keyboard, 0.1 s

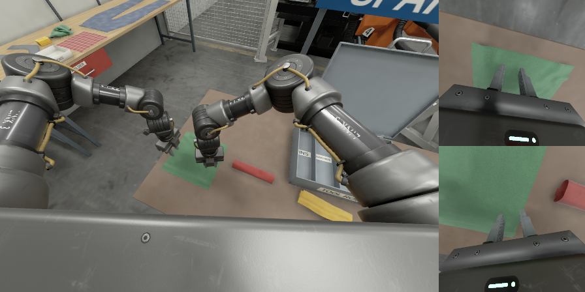R -39 623 288, 0 100 0, 100 0 9, 32. L -218 626 364, 0 100 0, 40 0 92, 29. Base. Head 2 58. Camera 1493, 0 85 53, 100 0 0

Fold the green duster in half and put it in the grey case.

R> w3 q4 L> d1 r1 w2
